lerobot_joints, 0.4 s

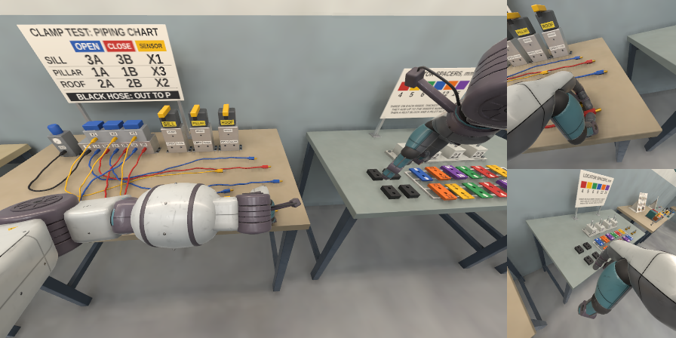R joints 126 83 -81 139 69 -104 114, 540 -392 258, 14 17 -98, 50 -86 -7, 60, tips 22 3 153, 21 113 154, 9 54 92. L joints 94 30 -89 125 24 -86 112, 609 -94 2, 10 -33 -94, -98 -19 -3, 0, tips 24 -43 133, 27 -70 135, 9 -55 83. Torso joints 420. Base. Head -4 40. Camera 227 -6 532, 76 -5 -64, -7 -100 0
{"right_j1.pos": 126.5, "right_j2.pos": 83.1, "right_j3.pos": -80.6, "right_j4.pos": 138.6, "right_j5.pos": 68.5, "right_j6.pos": -104.3, "right_j7.pos": 113.5, "right_grip.pos": 51, "right_thumb_x.pos": 21.6, "right_thumb_y.pos": 2.5, "right_thumb_z.pos": 152.8, "right_index_x.pos": 21.4, "right_index_y.pos": 112.9, "right_index_z.pos": 154.5, "right_middle_x.pos": 9.0, "right_middle_y.pos": 53.8, "right_middle_z.pos": 92.3, "left_j1.pos": 94.4, "left_j2.pos": 30.1, "left_j3.pos": -89.3, "left_j4.pos": 124.9, "left_j5.pos": 23.7, "left_j6.pos": -86.0, "left_j7.pos": 112.3, "left_grip.pos": 0, "left_thumb_x.pos": 24.2, "left_thumb_y.pos": -42.6, "left_thumb_z.pos": 133.2, "left_index_x.pos": 27.1, "left_index_y.pos": -70.4, "left_index_z.pos": 135.5, "left_middle_x.pos": 8.6, "left_middle_y.pos": -54.6, "left_middle_z.pos": 83.3, "t1.pos": 420.0, "forward.pos": 0.0, "left.pos": 0.0, "turn_left.pos": 0.0, "pan.pos": -4.0, "tilt.pos": 40.0}

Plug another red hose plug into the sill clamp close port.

{"right_j1.pos": 126.5, "right_j2.pos": 83.1, "right_j3.pos": -80.5, "right_j4.pos": 138.6, "right_j5.pos": 68.6, "right_j6.pos": -104.4, "right_j7.pos": 113.5, "right_grip.pos": 51, "right_thumb_x.pos": 21.5, "right_thumb_y.pos": 2.6, "right_thumb_z.pos": 152.8, "right_index_x.pos": 21.4, "right_index_y.pos": 113.1, "right_index_z.pos": 154.5, "right_middle_x.pos": 9.0, "right_middle_y.pos": 54.2, "right_middle_z.pos": 91.9, "left_j1.pos": 95.9, "left_j2.pos": 30.9, "left_j3.pos": -86.6, "left_j4.pos": 124.4, "left_j5.pos": 27.3, "left_j6.pos": -87.2, "left_j7.pos": 111.9, "left_grip.pos": 0, "left_thumb_x.pos": 24.7, "left_thumb_y.pos": -48.1, "left_thumb_z.pos": 130.7, "left_index_x.pos": 28.6, "left_index_y.pos": -64.2, "left_index_z.pos": 132.2, "left_middle_x.pos": 8.6, "left_middle_y.pos": -55.6, "left_middle_z.pos": 79.5, "t1.pos": 419.7, "forward.pos": 0.0, "left.pos": 0.1, "turn_left.pos": 0.0, "pan.pos": -4.1, "tilt.pos": 40.0}
